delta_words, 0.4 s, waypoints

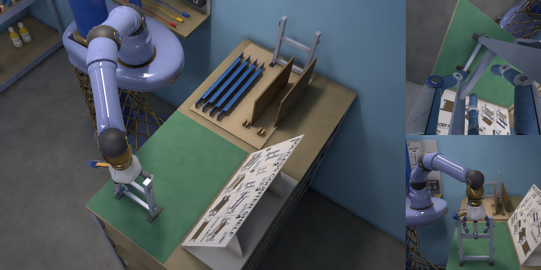R -203 1097 551, 4 100 7, 59 -8 80, 58, tips 0 -21 146, 39 23 147, -39 23 146. Base. Camera 1259, 1 83 55, 100 -1 0

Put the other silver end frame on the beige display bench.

R right 47 up 34 away 42 tipnear 1 close 1i500500500m500500500 B500500500
